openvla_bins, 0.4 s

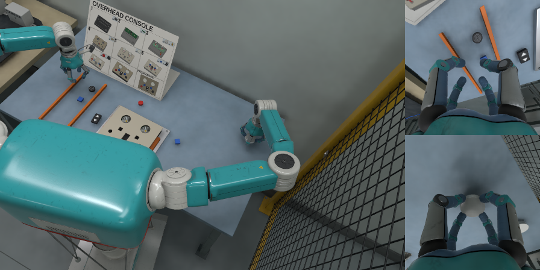R 204 10 1332, -11 49 87, -46 75 -48, 38, tips 0 -25 123, 26 0 123, 0 26 123, -26 0 122. L -519 -248 1297, -13 50 86, 98 20 3, 40, tips 0 27 123, 26 0 123, 0 -27 123, -26 0 123. Base. Camera 1166, 12 -49 -86

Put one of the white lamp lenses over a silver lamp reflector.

130 121 115 128 128 128 48 128 128 128 127 128 128 128 127 128 129 128 128 128 128 128 128 128 128 81 128 128 128 128 128 128 128 128 128 128 128 128 128 128 128
